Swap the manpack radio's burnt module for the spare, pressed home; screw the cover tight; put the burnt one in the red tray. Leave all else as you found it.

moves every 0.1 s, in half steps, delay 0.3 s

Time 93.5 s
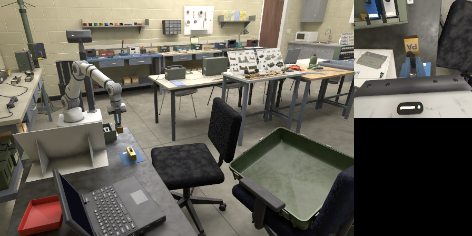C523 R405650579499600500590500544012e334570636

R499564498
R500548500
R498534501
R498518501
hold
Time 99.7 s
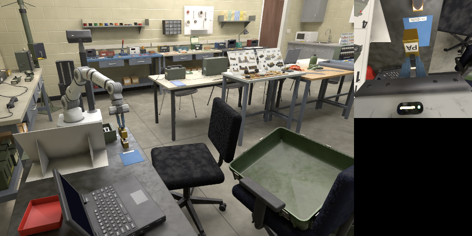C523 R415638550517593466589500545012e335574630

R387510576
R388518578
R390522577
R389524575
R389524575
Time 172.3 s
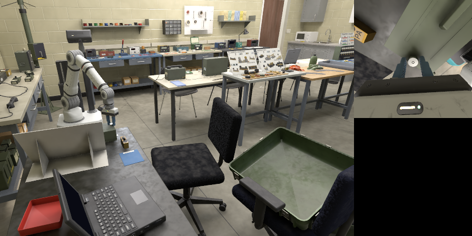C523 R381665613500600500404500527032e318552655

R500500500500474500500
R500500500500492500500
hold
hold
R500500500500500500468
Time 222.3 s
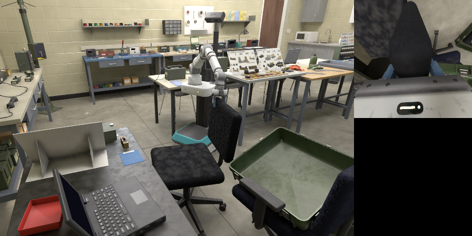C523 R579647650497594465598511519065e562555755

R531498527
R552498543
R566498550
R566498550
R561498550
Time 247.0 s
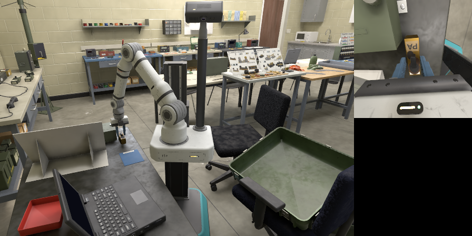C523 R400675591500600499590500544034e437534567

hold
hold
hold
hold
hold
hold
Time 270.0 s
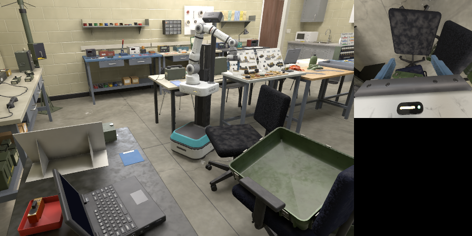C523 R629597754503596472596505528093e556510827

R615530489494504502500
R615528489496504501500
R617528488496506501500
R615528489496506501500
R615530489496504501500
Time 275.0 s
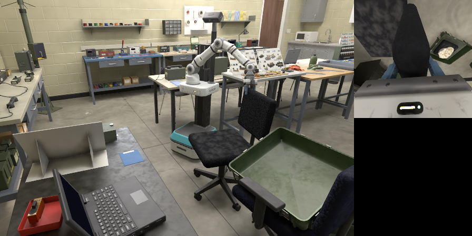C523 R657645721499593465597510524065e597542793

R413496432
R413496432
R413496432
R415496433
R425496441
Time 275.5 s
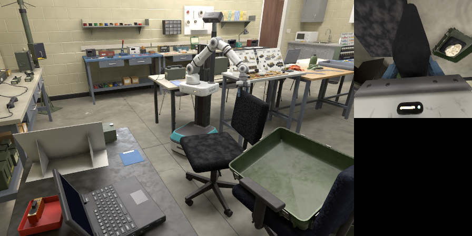C523 R637645705499593464597510523065e587540786

R440496452
R464496471
hold
R496496500
hold
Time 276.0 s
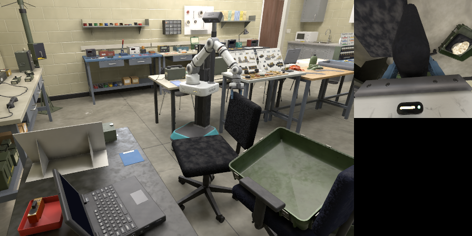C523 R620645691498593465597510522065e579541779

R497496497
R496496478499504503500
R491496459497508503500
R480496439497508503500
R467496433497506503500
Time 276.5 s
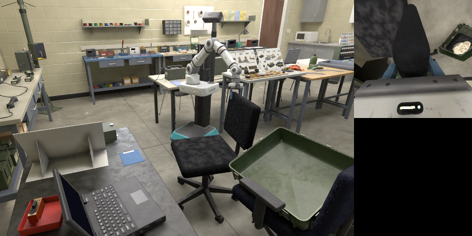C523 R619644690498594465597510522065e578541778

R452496435
R445496437497500503500
R436496443
R433496446
R429496447
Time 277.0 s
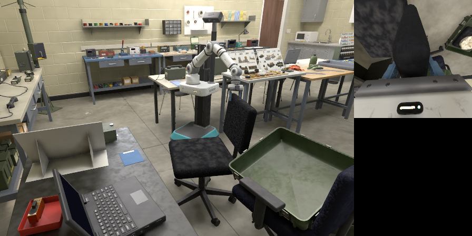C523 R614644677495594465599510514065e577548771

R429496447497496503500
R427496448
R430496449
R430496449
R430496449
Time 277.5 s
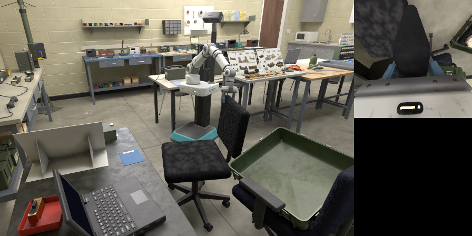C523 R598644665495594466598511514065e570552765

R436496453
R444496459
R465496475
hold
hold
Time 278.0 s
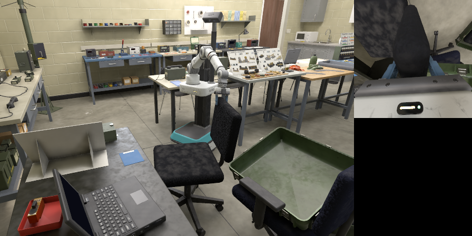C523 R582644654495594466598511515065e562557759

hold
hold
R499496498497498503540
R499496498497498503540
R499496498497498503540
R501500502499498503539
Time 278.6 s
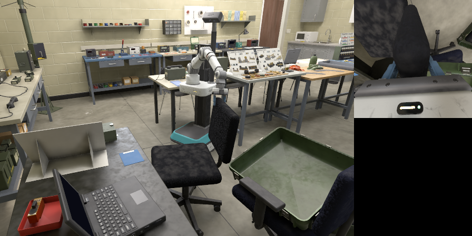C523 R579644652495594466598511515065e560558757

R501500502498500501500
R500500500
hold
hold
hold
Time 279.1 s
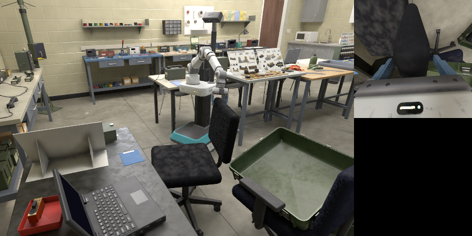C523 R579644652494593464598512515103e560558757

hold
R500496500
R504472500
R507446502
R510424503
R508418505
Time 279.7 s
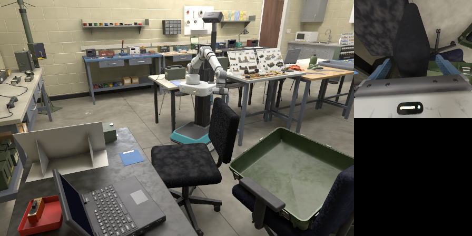C523 R579643651494593464598512515110e560558757

R502422523
R493426545
R479436580
R469446607
R464454620
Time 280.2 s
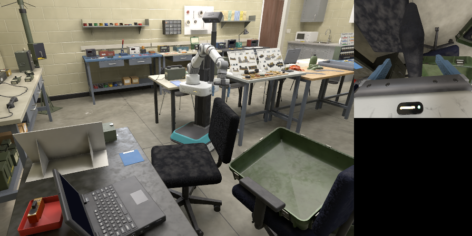C523 R581624655494593464598512515110e560550762

R466456615
R473466593
R480476567
R489490534
hold
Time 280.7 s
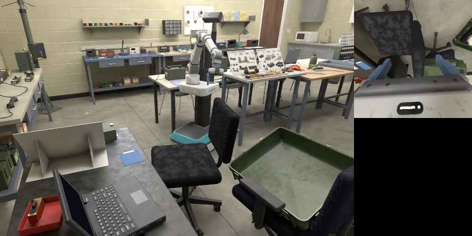C523 R573611682494593463598512515110e554526785

hold
R500500500
hold
hold
hold
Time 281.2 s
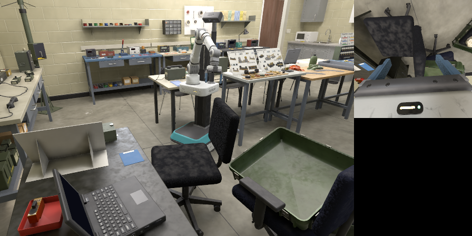C523 R571609688494593464598512515110e552521793

hold
R500500500
hold
hold
hold
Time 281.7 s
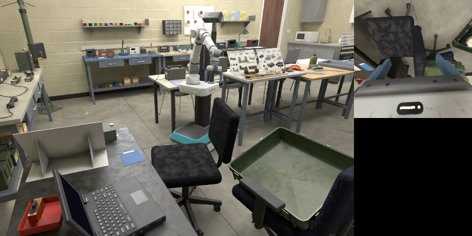C523 R571609688494593464598512515110e552521793

hold
hold
hold
hold
hold
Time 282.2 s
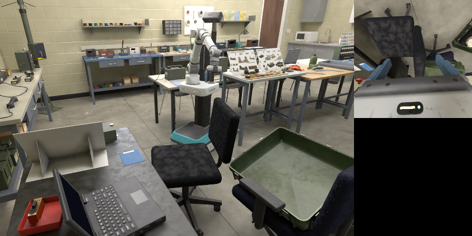C523 R571609688494593464598512515110e552521793

done
